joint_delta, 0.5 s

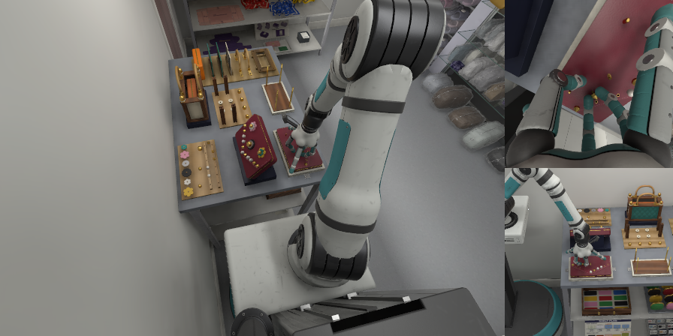R joints 19 30 121 9 29 79, 480 -124 58, 2 7 -100, -27 -96 -7, 24, tips 0 -20 145, 109 -35 133, 12 14 146, -13 17 146, -106 -34 136. Torso joints 755. Base. Head -12 60. Camera 8 172 825, 49 -10 -87, -21 -98 0

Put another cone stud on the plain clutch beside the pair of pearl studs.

R499501502501497500501t500498500i500500500m500502500r501501500l496499496 B500500500
